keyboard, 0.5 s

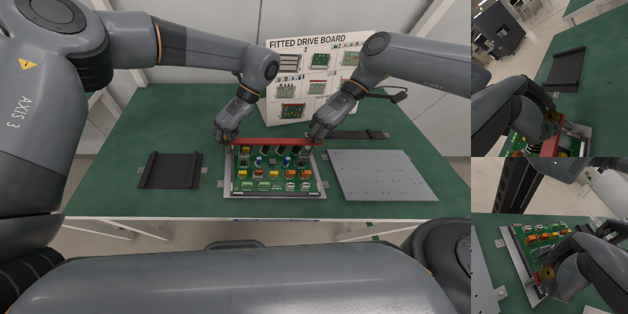R 274 389 338, 0 100 1, -84 1 -54, 18, tips 15 30 123, 25 66 124, 6 62 123, -13 41 58. L -24 388 339, 1 100 1, 74 -1 67, 19, tips 17 -30 123, 25 -66 124, 6 -64 124, -13 -40 60. Base. Head -3 56. Camera 474, 0 83 56, 100 0 0

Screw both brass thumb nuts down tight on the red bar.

R> d1 w1 e39 thumb -6 -31 12 index 1 19 6 middle 0 11 4 ring 0 0 1 L> e35 thumb -3 30 12 index 1 -17 5 middle 0 -15 6
